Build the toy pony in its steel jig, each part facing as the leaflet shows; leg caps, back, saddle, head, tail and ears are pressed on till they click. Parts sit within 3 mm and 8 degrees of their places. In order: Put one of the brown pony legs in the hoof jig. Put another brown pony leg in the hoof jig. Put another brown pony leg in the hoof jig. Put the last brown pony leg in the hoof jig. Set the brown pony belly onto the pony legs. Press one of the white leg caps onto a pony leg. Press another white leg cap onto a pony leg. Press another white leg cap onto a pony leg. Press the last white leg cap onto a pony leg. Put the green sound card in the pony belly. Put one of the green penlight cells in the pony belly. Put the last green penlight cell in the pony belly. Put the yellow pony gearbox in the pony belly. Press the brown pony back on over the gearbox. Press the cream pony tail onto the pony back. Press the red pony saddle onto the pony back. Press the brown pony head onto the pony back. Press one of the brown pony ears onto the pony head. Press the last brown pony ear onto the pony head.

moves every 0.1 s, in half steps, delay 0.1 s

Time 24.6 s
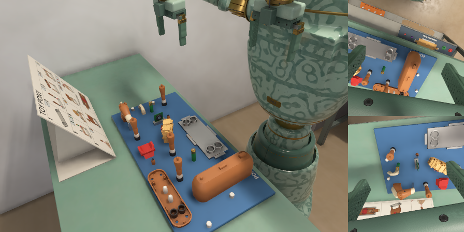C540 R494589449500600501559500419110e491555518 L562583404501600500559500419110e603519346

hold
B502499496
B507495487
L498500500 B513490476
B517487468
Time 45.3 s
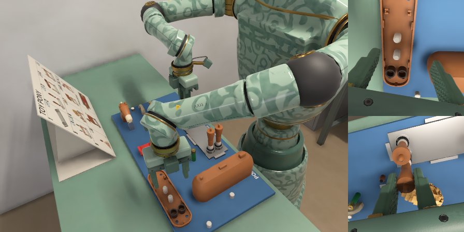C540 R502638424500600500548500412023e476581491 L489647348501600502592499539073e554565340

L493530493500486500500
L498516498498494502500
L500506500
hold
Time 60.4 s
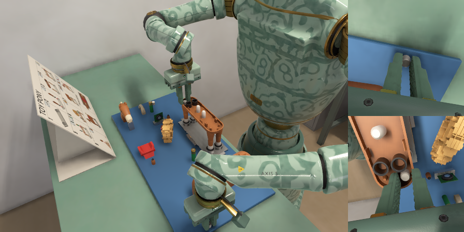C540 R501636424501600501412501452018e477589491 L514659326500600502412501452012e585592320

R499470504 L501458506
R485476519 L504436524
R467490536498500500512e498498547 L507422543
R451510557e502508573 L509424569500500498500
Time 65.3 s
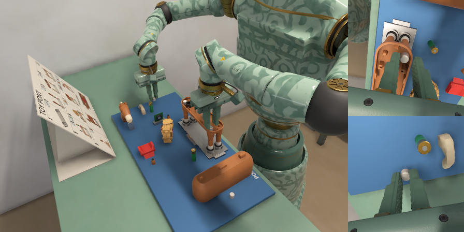C540 R472652457500600501412500453012e484591527 L522630385501600501412501453022e568571327

R573434439 L525514407
R579438436 L528524398
R581442436e479494422 L526530396
R581446436 L526542400
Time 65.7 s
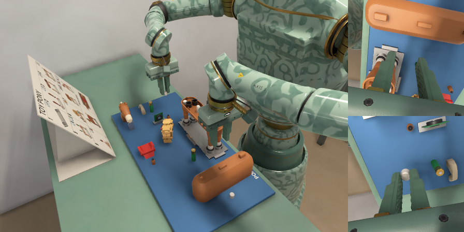C540 R487638444499600501412500453012e479588513 L527633365501600501412501453030e584575318

R581450436 L524552409
R575460439 L518564426
R566474447 L514568447
R545496464 L508560472
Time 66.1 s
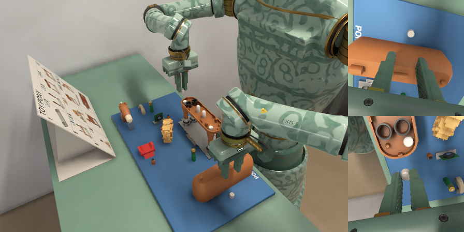C540 R503629431499600501412500453012e477586495 L531645348501600502412502452030e595583315

R525512482 L503542491
R509512494 L500522500
hold
hold
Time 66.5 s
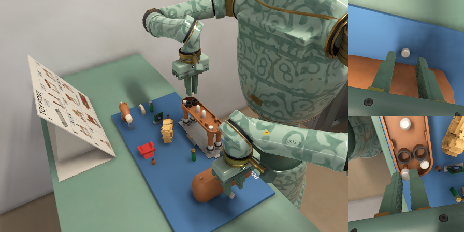C540 R508630427500600501412500453012e477587491 L532653346501600501412501452030e596586315

hold
R500512500
R502522500
R502524500
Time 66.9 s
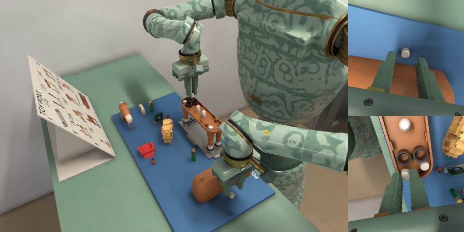C540 R508632427500600501412500453012e477588491 L532653346501600501412501452030e596586315

R502518502
R500516502
R500514500
R500508500
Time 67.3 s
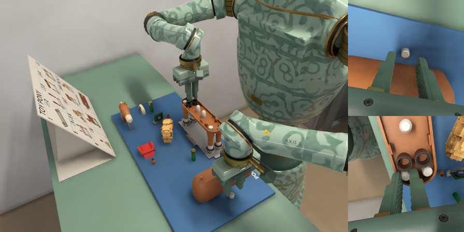C540 R508636427500600501412500453012e478591492 L532652346501600501412501452030e596586315

hold
hold
R500504500500500498500 L500514502
R500500500 L500530502
L500534502
